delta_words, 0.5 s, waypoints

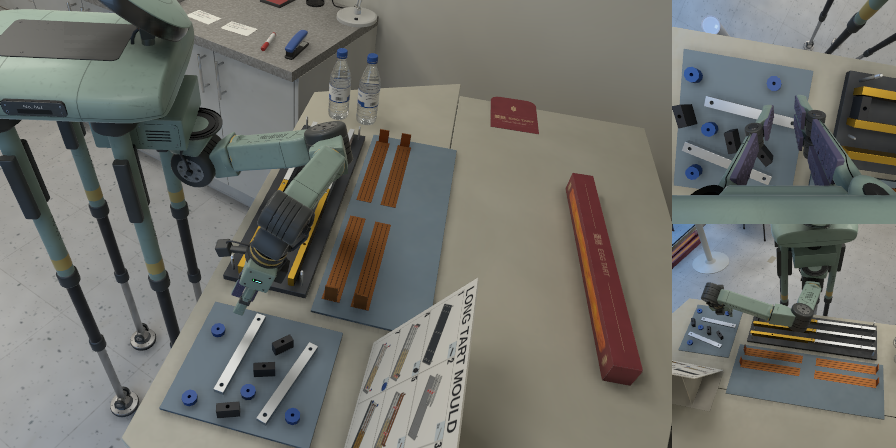R -134 831 641, -34 94 4, 9 -1 100, 26. Base. Camera 933, 4 69 72, 100 -5 0

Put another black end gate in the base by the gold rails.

R left 8 down 16 near 183 tipnear 1 ccw 12 B500500500
